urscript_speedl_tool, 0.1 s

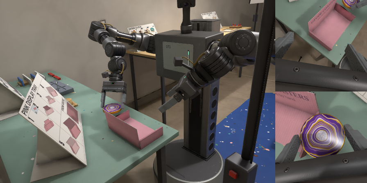R -163 451 876, -17 80 -58, -96 0 27, 93. L 74 328 644, -69 67 26, 35 0 94, 110. Base. Camera 533, -4 40 91, 100 9 0

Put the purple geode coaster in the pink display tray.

speedl(in_tool([0.086, -0.222, 0.075, 0.22, -0.01, -0.32]), a=5) # right
rq_move(63) # right
speedl(in_tool([0.000, 0.000, 0.000, 0.00, 0.00, 0.00]), a=5) # left
rq_move(0) # left
set_base([0.000, 0.000, 0.00])
